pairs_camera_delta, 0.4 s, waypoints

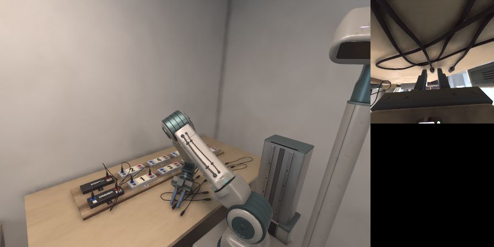R -49 389 855, -39 80 -46, 88 18 -44, 26. Base. Camera 646, 4 -95 -30

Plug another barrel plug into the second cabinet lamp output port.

position x=+0 y=+3 z=+1 rotation rx=+0.1 ry=+0.0 rz=+0.0 grip=-7 | base forward=+0 left=+0 turn_left=+0.0
